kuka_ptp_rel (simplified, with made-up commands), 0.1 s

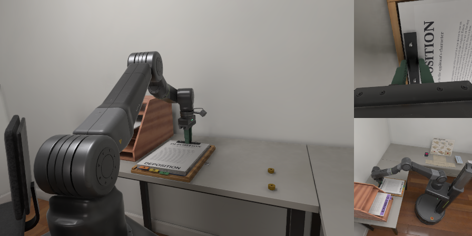R joints -28 73 34 0 74 -79, 735 286 828, 0 0 -100, -96 -29 0, 24. Torso joints 447. Base. Camera -119 -429 1209, 72 66 -23, 66 -74 -6

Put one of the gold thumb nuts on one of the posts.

PTP_REL {A1 -0.06, A2 -0.62, A3 0.25, A4 0.00, A5 0.36, A6 0.06}
